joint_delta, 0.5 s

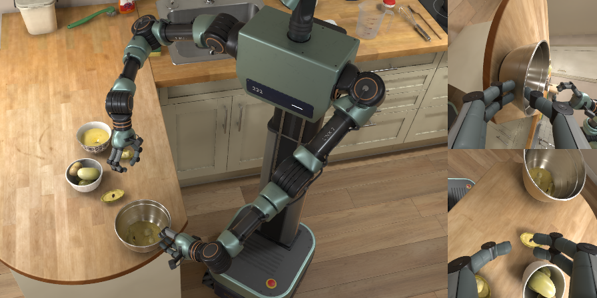R joints -16 68 116 71 -62 26, 437 -374 129, 30 26 -92, 95 -11 29, 30, tips 0 -24 129, 12 23 130, -12 23 131. L joints 46 -16 28 53 -77 79, 573 -133 90, -11 -87 -48, -6 -47 88, 12, tips 0 9 145, 12 -20 146, -12 -21 146. Torso joints 871. Camera 1249 416 1495, -58 -31 -75, -52 86 5

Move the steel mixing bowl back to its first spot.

R484253631175459422501t500500500i500500500m500500500 L500500499503500499488t500496498i500502500m500503500
